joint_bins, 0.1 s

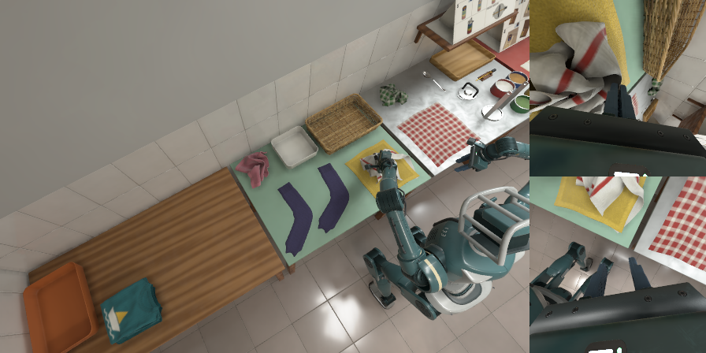R joints 126 76 -87 130 -63 93 -160, 327 -243 212, 25 24 -94, 64 -77 -3, 39. L joints 126 1 -142 92 63 -14 -2, 586 -50 74, 60 -43 -68, 55 -39 74, 3. Torso joints 252. Base. Camera 164 719 1402, 42 -12 -90, -45 -89 -10

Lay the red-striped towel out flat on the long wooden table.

128 128 128 128 128 128 128 90 128 131 132 130 128 124 121 11 128 128 128 128
